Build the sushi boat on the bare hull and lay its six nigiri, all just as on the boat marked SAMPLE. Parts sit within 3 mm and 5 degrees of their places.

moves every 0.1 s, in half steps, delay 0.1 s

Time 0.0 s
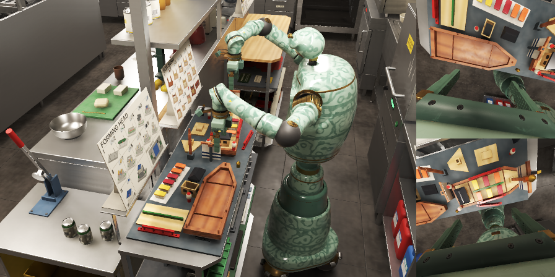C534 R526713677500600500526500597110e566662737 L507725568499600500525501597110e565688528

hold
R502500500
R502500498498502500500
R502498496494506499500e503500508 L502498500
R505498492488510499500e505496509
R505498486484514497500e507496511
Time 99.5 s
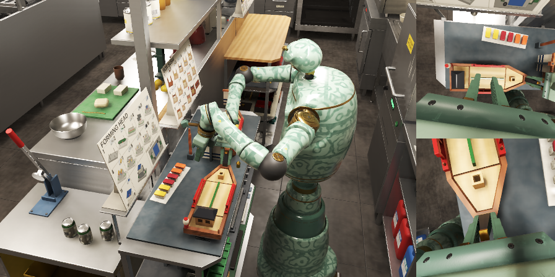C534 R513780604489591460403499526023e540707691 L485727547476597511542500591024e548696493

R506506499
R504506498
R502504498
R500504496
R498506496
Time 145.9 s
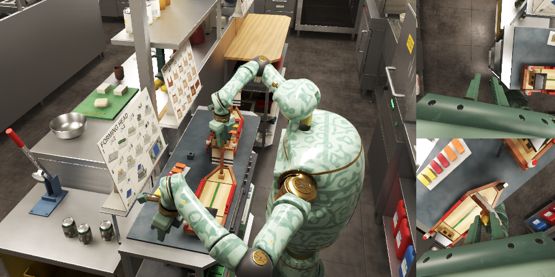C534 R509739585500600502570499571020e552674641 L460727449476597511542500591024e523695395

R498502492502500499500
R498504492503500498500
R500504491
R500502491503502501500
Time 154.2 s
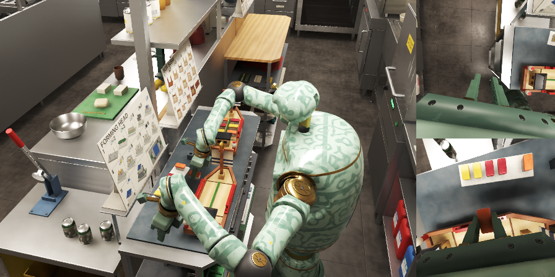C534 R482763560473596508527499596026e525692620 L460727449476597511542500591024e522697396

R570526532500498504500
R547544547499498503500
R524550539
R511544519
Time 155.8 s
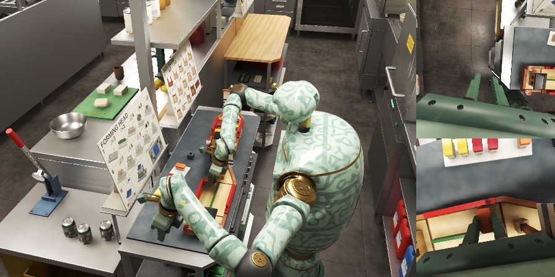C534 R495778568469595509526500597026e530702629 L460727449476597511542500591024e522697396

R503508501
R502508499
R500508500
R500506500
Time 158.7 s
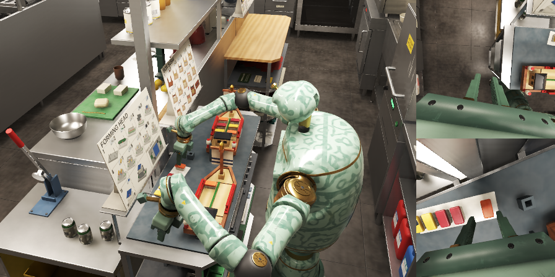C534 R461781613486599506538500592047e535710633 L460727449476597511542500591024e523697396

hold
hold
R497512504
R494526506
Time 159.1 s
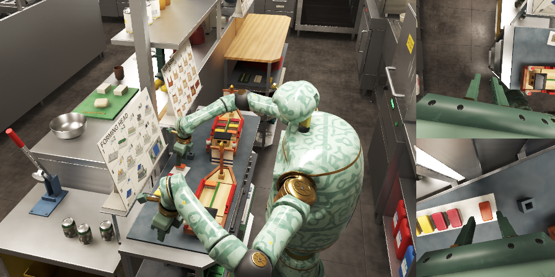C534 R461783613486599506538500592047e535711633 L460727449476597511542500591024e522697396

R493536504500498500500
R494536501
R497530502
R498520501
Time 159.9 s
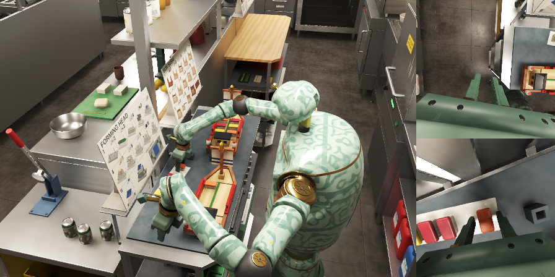C534 R459792614486599506537500593047e533716630 L460727449476597511542500591024e522697396

R502500499500500500496
hold
R501498502500500500497
hold
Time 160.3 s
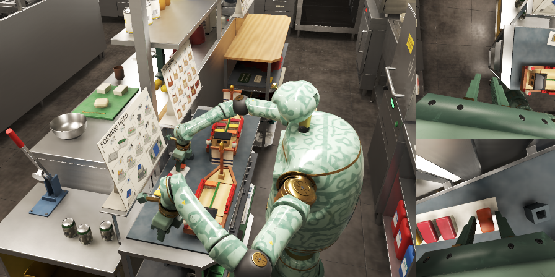C534 R459793614486599506537500593039e533716630 L460727449476597511542500591024e522697396

R500498500500500500497
hold
R500500500500500500497
hold
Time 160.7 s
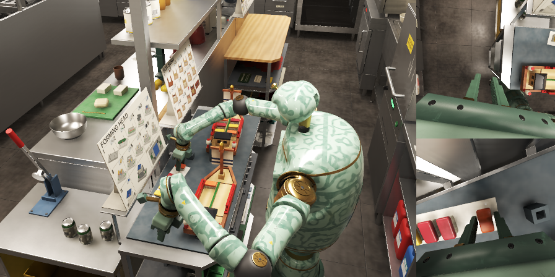C534 R459793615486599506537500593034e533716630 L460727449476597511542500591024e522697396

R502498499500500500497
R502498499
R500498500500500500497
R500500500
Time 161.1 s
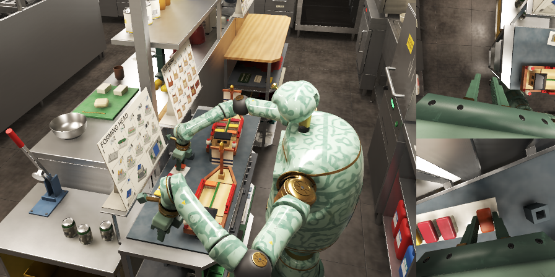C534 R459792615486599506537500593028e533716630 L460727449476597511542500591024e522697396

R502500499500500500497
hold
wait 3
R501496502
R501482502
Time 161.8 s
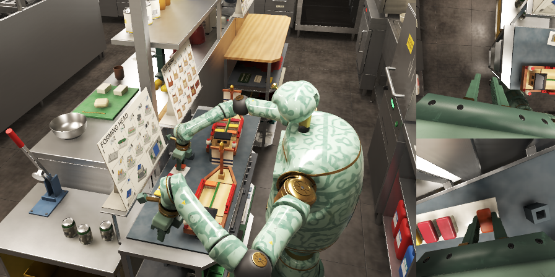C534 R459792614486599506537500593026e533716630 L460727449476597511542500591024e522697396

R503462496
R515442482499500498500
R529428466500500496500
R538422442501500493500
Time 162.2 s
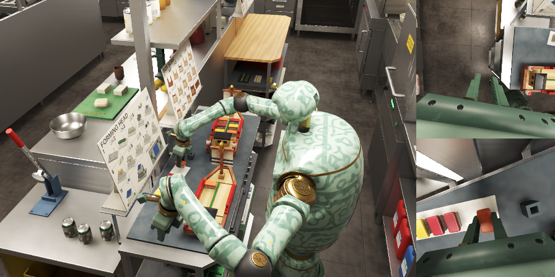C534 R460785613486599506537500593026e534712632 L460727449476597511542500591024e522697396

R544420423500498491500
R546428406498496492500e488442486
R545444397499494494500e483450478
R549460388500494496500
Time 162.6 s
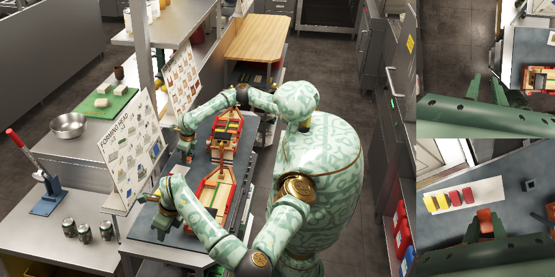C534 R469769597490599505536499593026e534701633 L460727449476597511542500591024e522696396

R553476386499494498500
R556490384498494501500
R560502386499494503500
R564510389499494503500
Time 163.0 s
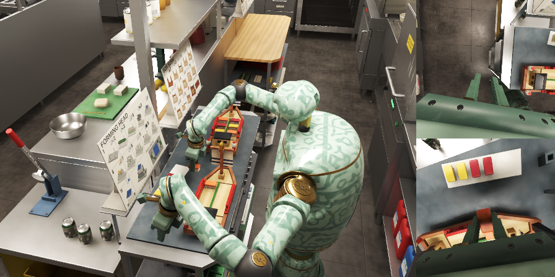C534 R481763570490599505531498595026e527694623 L460727449476597511542500591024e523696395

R566516392498494505500
R568522396498494505500
R564526402
R558528415499496503500
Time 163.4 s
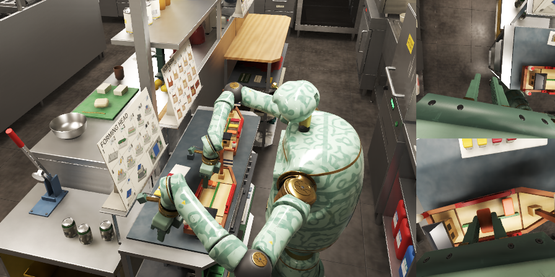C534 R493767550486599505528499596026e522692613 L460727449476597511542500591024e523696395

R548528434499496503500
R532530459
R516530480498498501500
R505518493
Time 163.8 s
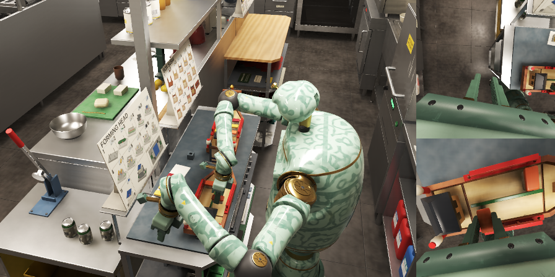C534 R503774535485599504526500597026e517696600 L460727449476597511542500591024e523696395

hold
hold
hold
R501502502
R499506503
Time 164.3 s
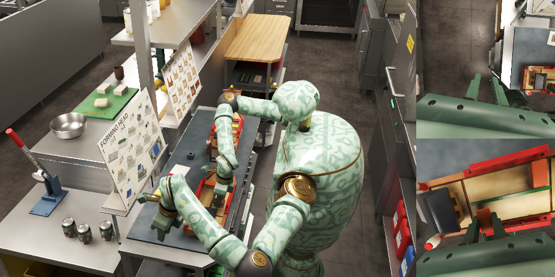C534 R504776534484599504525500597026e516696600 L460727449476597511542500591024e523696395

R497508502
R498508501
R500508500
R500508500
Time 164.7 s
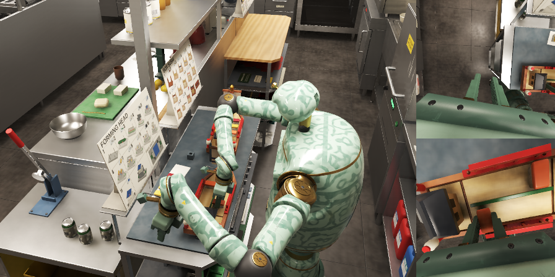C534 R503778535484599504525500597026e516698600 L460727449476597511542500591024e523696395

R500510500
R500508500
R502508499
R502508499
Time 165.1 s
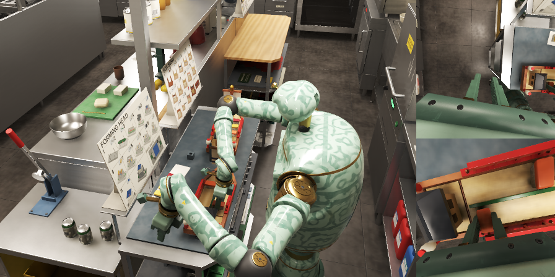C534 R503780535484599504525500597026e516699600 L460727449476597511542500591024e523696395

R500506500
R501504502
hold
hold
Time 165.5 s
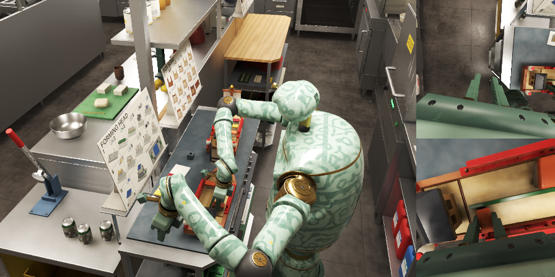C534 R503781535484599504525500597026e516700599 L460727449476597511542500591024e523696395

R500498500501500502510
hold
hold
hold
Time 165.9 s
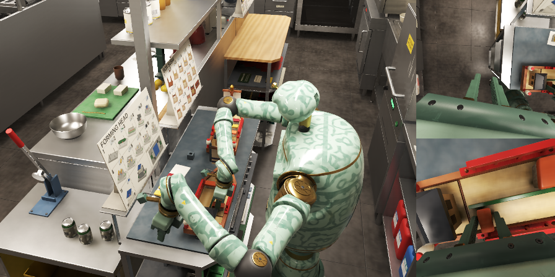C534 R503781535484599504525500597036e516700599 L460727449476597511542500591024e523696395

R503498501
R504482500e501494506
R506458499499500498500
R491444512500502500500
R469442531502502503500
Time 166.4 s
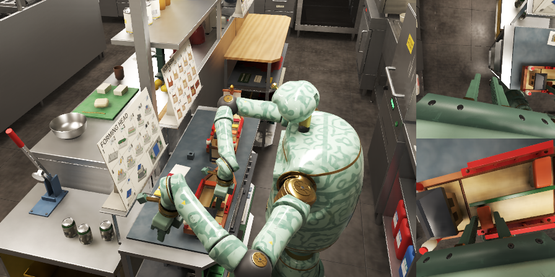C534 R504777535484599504525500597036e516698600 L460727449476597511542500591024e523697396

R441458554500504504500
R415480573501506506500
R404500582502506508500
R400508584503506510500
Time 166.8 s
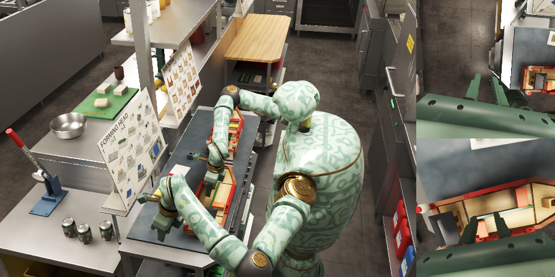C534 R489768548480598505529501596036e521694612 L460727449476597511542500591024e523697395

R404518582503508510500
R408528581503508510500
R412538584502506508500
R417542581504506507500
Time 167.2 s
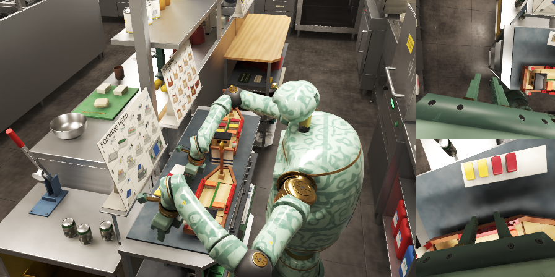C534 R469773566475597508533501594036e523701618 L460727449476597511542500591024e523697395

R426540573504506507500
R437534560503504505500
R454524544502502503500
R466516533502502503500
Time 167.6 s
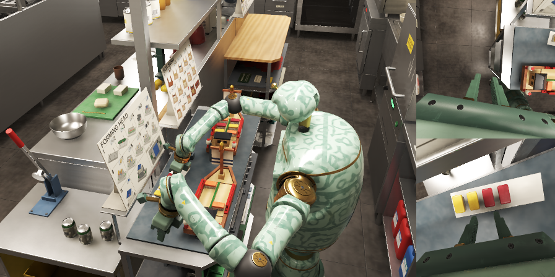C534 R455780579473596511537500593036e523707617 L460727449476597511542500591024e523697395

R479508516500502504500
hold
R500500500
hold
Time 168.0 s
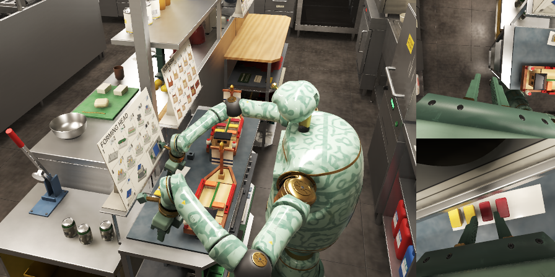C534 R450783584472595511538500593036e523710617 L460727449476597511542500591024e523697396

R502500499500500500497
R502500499500500500496
hold
R497508504
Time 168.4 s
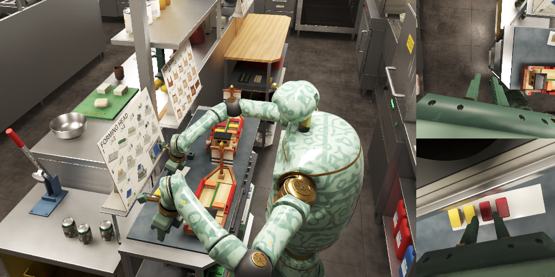C534 R450783584472595511538500593032e523710617 L460727449476597511542500591024e523697396

R492522507
R490532506
R490536506
R491532505
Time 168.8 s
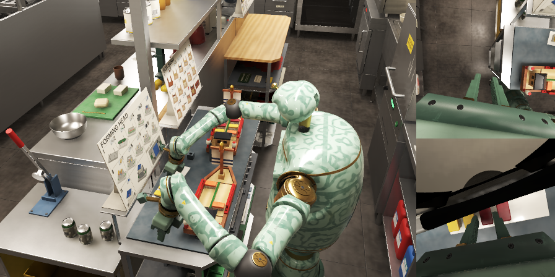C534 R449787585472595511538500593032e522713615 L460727449476597511542500591024e523697396

R495522503501498502500
R498510501
hold
R500500500
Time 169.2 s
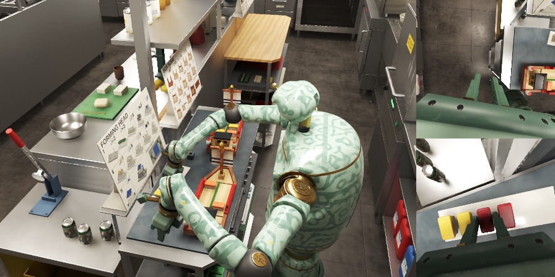C534 R447792585471595511537500593032e522717613 L460727449476597511542500591024e522697396

hold
R500500500500500500497
R501498502500500500496
hold
R502498499500500500497
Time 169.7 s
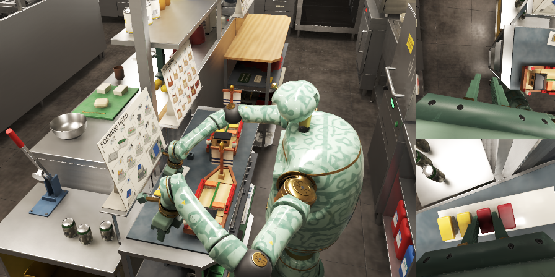C534 R447792586471595511537500593028e522717613 L460727449476597511542500591024e523697396

R502500499
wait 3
R500498500
R500486500
R502468499
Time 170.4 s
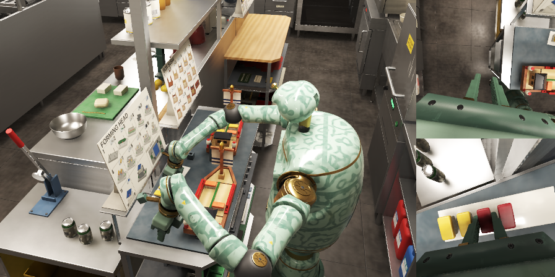C534 R447792586471595512537500593026e522717613 L460727449476597511542500591024e523697396

R509446495
R518430488
R542426472
R566430454
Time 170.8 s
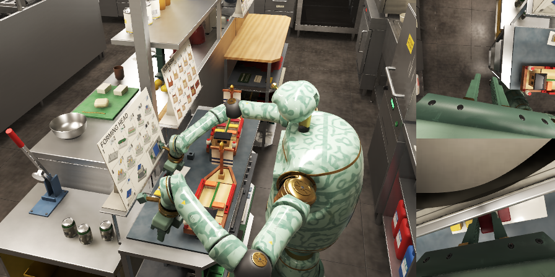C534 R449782584471595512537500593026e523711616 L460727449476597511542500591024e523697396

R583440444500498500500e512440521
R593454437501496497500e509446511
R599466435501496497500
R601476434501494497500
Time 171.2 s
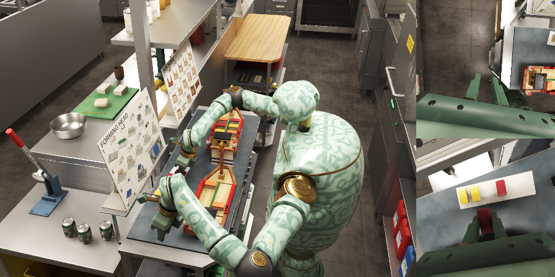C534 R465769573470595511535500594026e525699621 L460727449476597511542500591024e523696395

R596482435501490497500
R591490433499486498500
R568514446499488498500
R545540461499492498500
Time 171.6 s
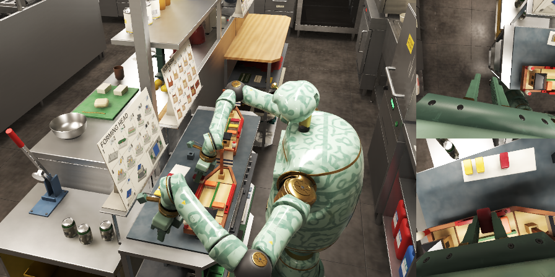C534 R485765559470595509529500596026e525692619 L460727449476597511542500591024e523696396

R525550479
R511542491
R505526497
hold
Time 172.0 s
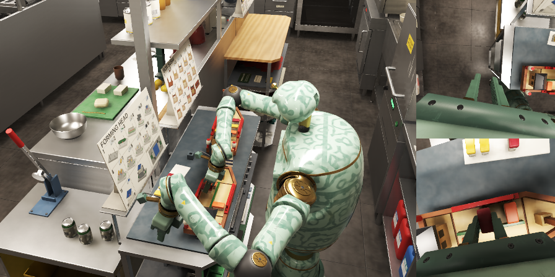C534 R491774554470595508525500597026e522697615 L460727449476597511542500591024e522696396

hold
hold
R500500500
R498506501
R498510501
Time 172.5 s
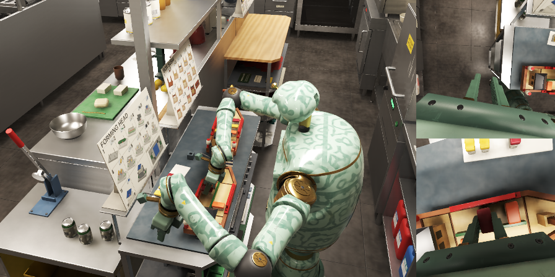C534 R491775553470595508525500597026e522698615 L460727449476597511542500591024e523696395

R498510501
R500508500501500502500
R502508499
R503508501
